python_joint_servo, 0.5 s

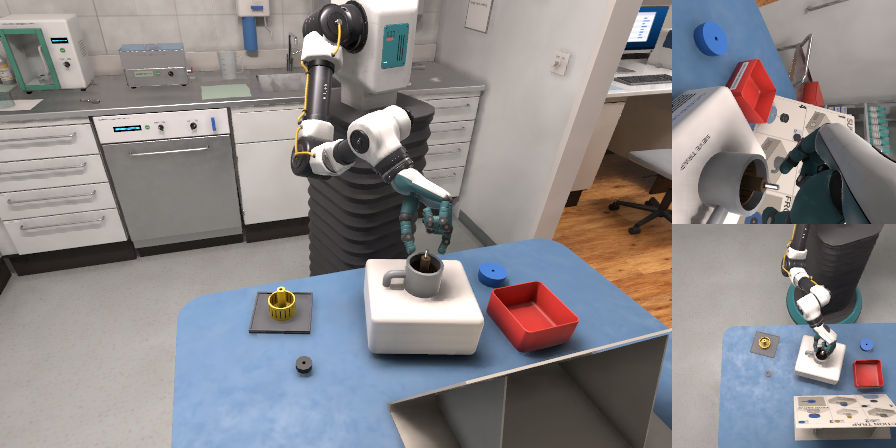R joints 23 23 107 33 -77 -59, 573 -327 191, 50 -35 -79, 57 82 0, 24, tips 15 19 124, 15 73 126, 6 44 74, -10 40 66, -21 39 60. Torso joints 452. Base. Camera 969 -798 623, -69 47 -55, 55 83 2
arm.servo_j([0.401, 0.399, 1.860, 0.577, -1.351, -1.028])
arm.gripper.move(0.024)
arm.move_thumb(0.015, 0.019, 0.124)
arm.move_index(0.015, 0.073, 0.126)
arm.move_middle(0.006, 0.044, 0.074)
arm.move_ring(-0.010, 0.040, 0.066)
arm.move_little(-0.021, 0.039, 0.060)
torso.move(0.452)
base.move(0.000, 0.000, 0.000)

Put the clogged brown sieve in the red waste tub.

arm.servo_j([0.378, 0.391, 1.844, 0.570, -1.316, -1.044])
arm.gripper.move(0.013)
arm.move_thumb(0.015, 0.028, 0.123)
arm.move_index(0.015, 0.064, 0.124)
arm.move_ring(-0.010, 0.041, 0.066)
